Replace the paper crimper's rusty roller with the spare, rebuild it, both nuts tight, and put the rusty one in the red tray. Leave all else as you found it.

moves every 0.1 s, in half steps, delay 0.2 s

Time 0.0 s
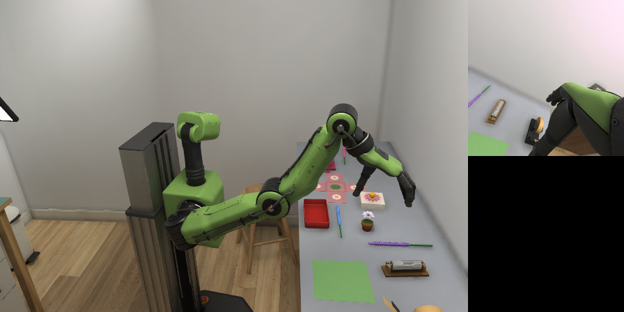C526 R583629450500600499595500469096t515488623i521606624m504606625r487607622e520639469

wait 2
Ri501500500r500489501
Ri502500500m501500500r500458494
Ri502500500m502500500r502437467
Rm502500500r503450448
Rr502478458
Rr501496479
Rr500499493
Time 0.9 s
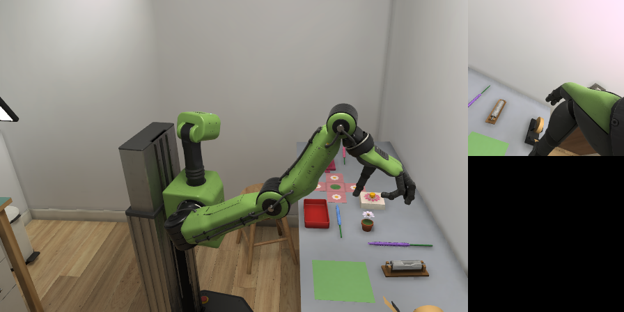C526 R583629450500600499595500469096t515488623i523606624m506606625r490540581e520639469

Rr500500495
R500498500
R500490500r500501498e500490500
R500480500e500482500
R500472500e502474499
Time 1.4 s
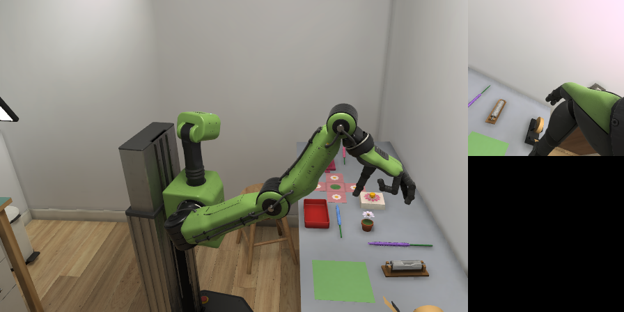C526 R584629450500600499595500469096t515488623i523606624m506606625r490540567e520638469

R500466500e502466499
R500456500e498454501
R500446500e492442502
R501442502e488436503
R501448502e494446502
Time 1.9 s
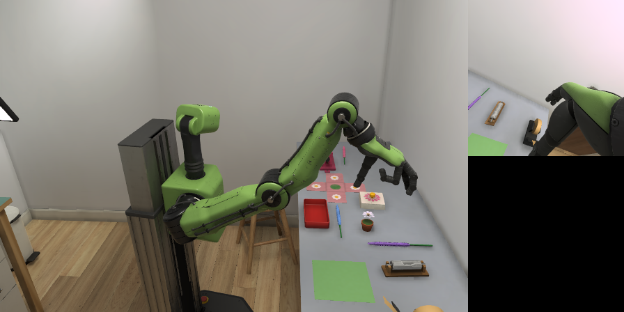C526 R584620449500600500595500469096t515488623i523606624m506606625r490540566e519627469

R501456502e500458500
R500460500e502460499
R500460500e502460499
R500456500e500458500
R500454500e500454500
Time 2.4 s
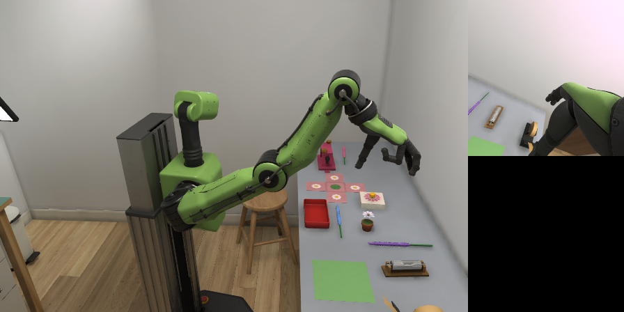C526 R584607450500600500595500469096t515488623i523606624m506606625r490540566e518615469

R500456500e502458499
R500456500e502458499
R500454500e500454500
R500452500e498452501
R500452500e498452501
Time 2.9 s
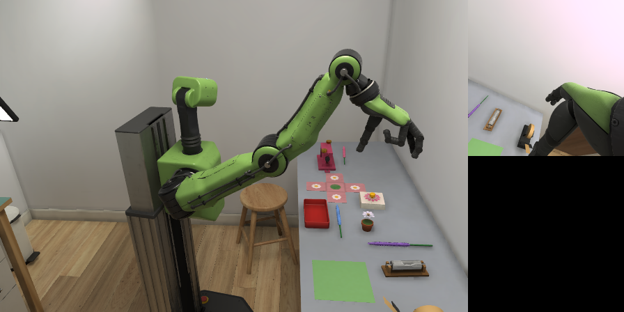C526 R584595450500600500595500469096t515488623i523606624m506606625r490540566e518603469

R500454500e498452501
R500458500e500458500
R500460500e504464499
R500456500e502458499
R500456500e502456499
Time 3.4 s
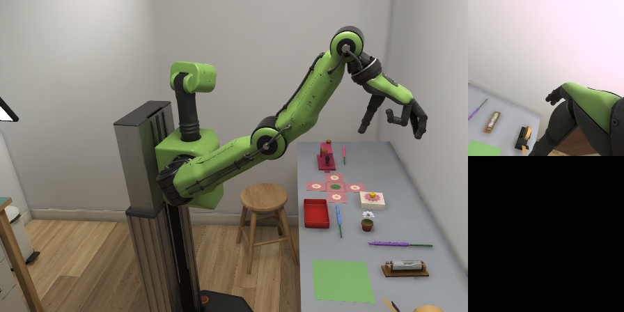C526 R583584450500600500595500469096t515488623i523606624m506606625r490540566e518592469

R501454502e500456500
R501454502e500454500
R501454502e498452501
R500456500e498456501
R500458500e500458500
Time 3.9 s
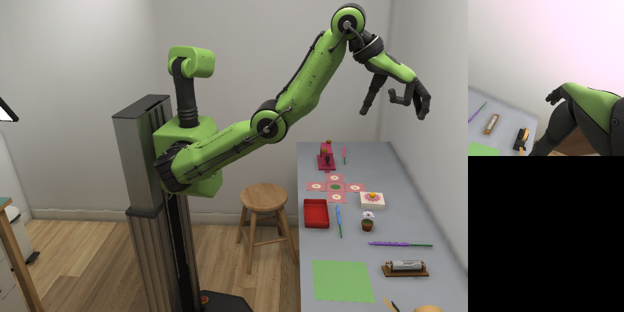C526 R584572450500600500595500469096t515488623i523606624m506606625r490540566e518580469

R500460500e504464499
R500468500e512478497
R500478500e512486497
R500488500e506492498
R500496500
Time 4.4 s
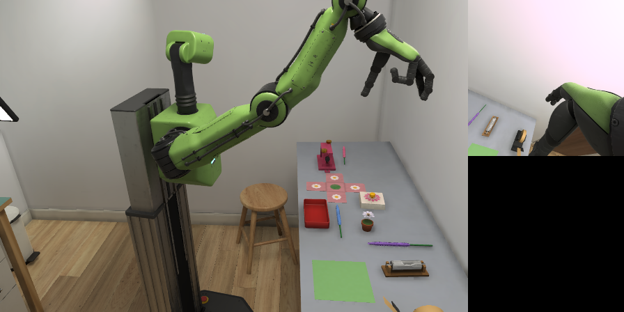C526 R583562450500600499595500469096t515488623i523606624m506606625r490540566e520572469

hold
hold
hold
hold
R515526494499502498500t500507501i500489501m500493500
R528554488t500512501i500485501m500488500
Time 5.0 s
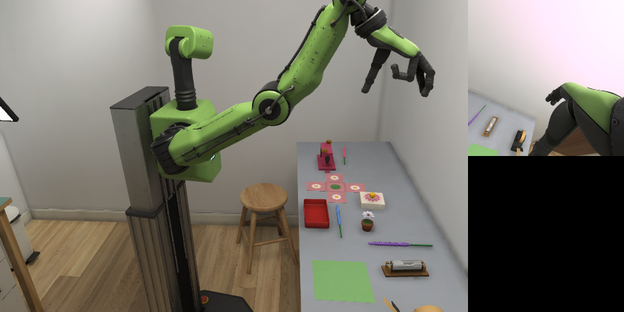C526 R584562450500600499595500469096t515488623i523606624m506606625r490540566e520572469

R536584481502504499500t500512501i501487500m500488500
R536596481502506499500t500513500i501489500m500488500
R529606483t500512500i500488500m500488500
R521606488500504500500t500513500i500488500m500488500
R514606490500504500500t500512500i500489500m500488500
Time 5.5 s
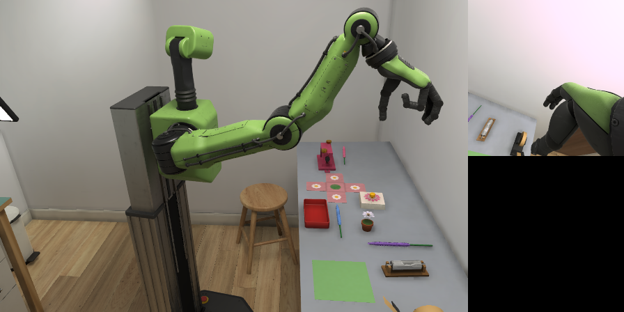C526 R591582446501600500594499466065t515506624i524584625m506588625r490540566e527592466

R508610491502506499500t500510500i500495500m500489500
R502610493t500503500i500497500m500495500
R494610495501504502500t500502500m500497500
R487606499501504502500t500502500i500497500m500498500
R482608503501504502500t501515497i499491499m500492498r500500498
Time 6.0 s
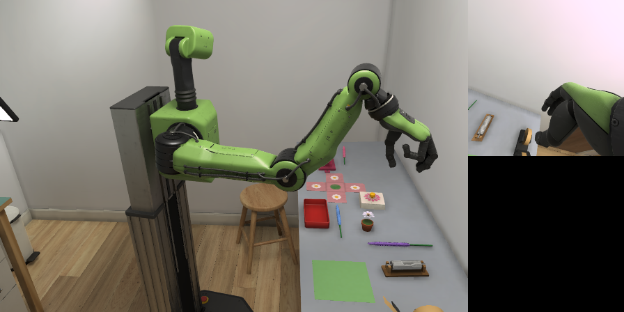C526 R593610444501600500593499462042t515518624i524574625m506575625r490540566e529620464

R474606505500504500500t500504499i500497499m500497499r500500499
R469604507500504500500t500498500i500503500m500502500r500500501
R461602509501504502500r500500501
R456600513501504502500i500503501
R450596514
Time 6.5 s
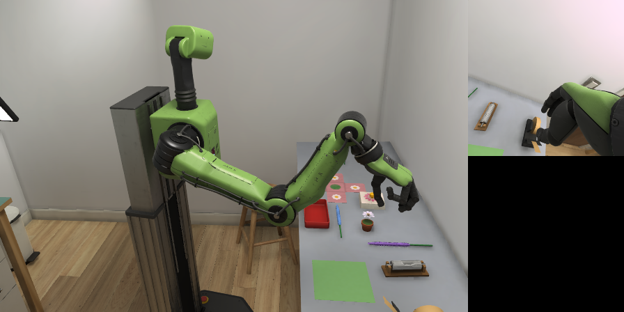C526 R586638445501600500591499459036t515522624i524573625m506573625r490540566e521648465

R445594518
R437588520501502502500
R431584522501502502500
R428578525501502502500
R426572526
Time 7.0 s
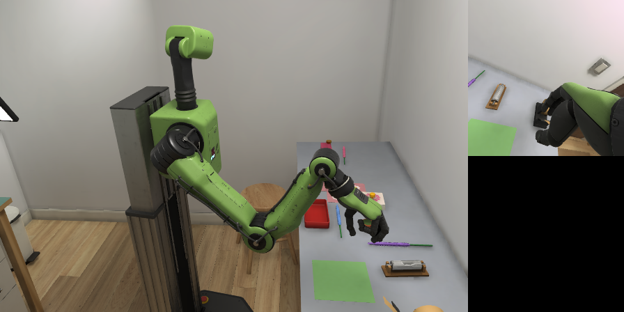C526 R571662450501600500590499457038t515520624i524573626m506574625r490540566e505671469

R431560526500502500500
R442546521
R465526514501500502500
hold
hold
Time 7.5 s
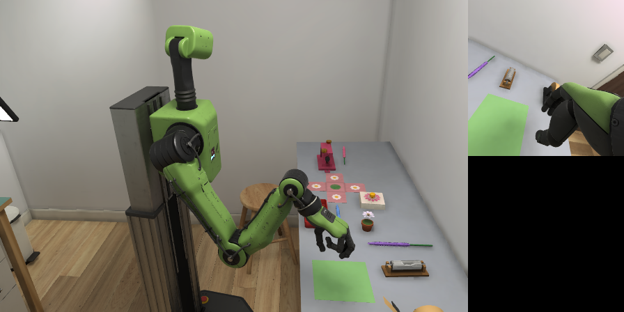C526 R555675455501600500590499455038t515520624i524573626m506574625r490540566e489685473

R502500499
hold
B500500503
B500500507
B500500514
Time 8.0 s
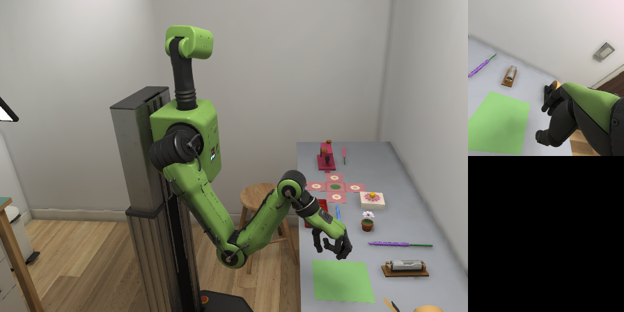C526 R555676455500600500590500456038t515520624i524573626m506574625r490540566e489684473

B500500519
B500500525
R502500501 B500500530
B500500535
B500500540
